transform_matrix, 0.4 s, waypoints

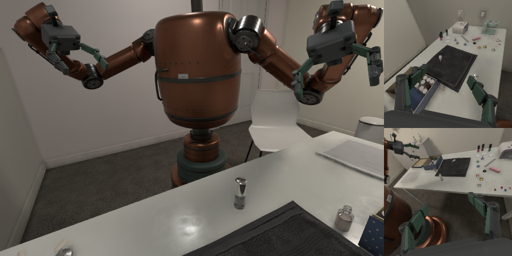R 509 -82 344, -3 79 -61, 100 1 -4, 113. L 300 551 298, 80 16 -57, -4 -94 -33, 115. Camera 798 561 367, -73 -58 -36, -61 79 -3
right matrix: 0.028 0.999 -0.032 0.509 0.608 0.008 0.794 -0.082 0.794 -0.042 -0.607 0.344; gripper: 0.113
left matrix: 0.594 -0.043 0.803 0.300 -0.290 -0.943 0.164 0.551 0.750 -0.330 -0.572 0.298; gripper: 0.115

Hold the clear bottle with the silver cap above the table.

right matrix: 0.374 0.925 0.061 0.442 0.752 -0.341 0.563 0.047 0.542 -0.165 -0.824 0.287; gripper: 0.056
left matrix: 0.483 -0.152 0.862 0.311 -0.209 -0.976 -0.056 0.471 0.850 -0.153 -0.503 0.176; gripper: 0.057
